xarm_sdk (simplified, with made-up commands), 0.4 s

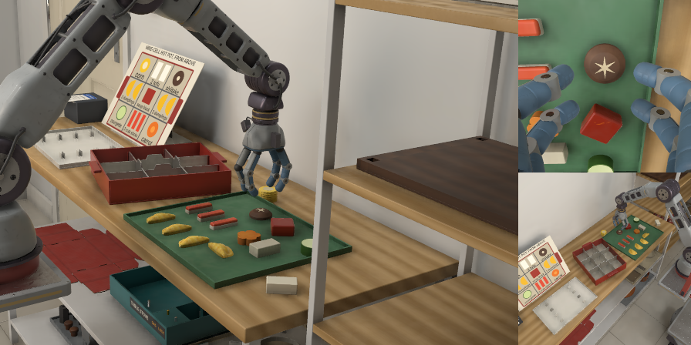R 909 -5 85, 0 0 -100, 100 -1 0, 50, tips 18 -33 146, 18 33 147, -18 33 147, -18 -33 147. Base. Camera -49 -1326 657, 55 77 -31, 82 -57 4
arm.set_servo_cartesian([909.4, -5.4, 84.9, -179.8, 0.1, 89.1])
arm.set_gripper_position(339)
arm.move_thumb(18.4, -33.4, 146.4)
arm.move_index(18.4, 32.9, 146.7)
arm.move_middle(-18.4, 32.9, 146.9)
arm.move_ring(-18.4, -32.7, 146.8)
base.move(0.0, 0.0, 0.0)

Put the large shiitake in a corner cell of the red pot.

arm.set_servo_cartesian([909.8, -5.2, 74.5, -179.8, 0.1, 89.3])
arm.set_gripper_position(359)
arm.move_thumb(18.4, -34.3, 146.3)
arm.move_index(18.4, 34.7, 146.7)
arm.move_middle(-18.4, 34.7, 146.9)
arm.move_ring(-18.4, -34.5, 146.7)
base.move(0.0, 0.3, 0.0)
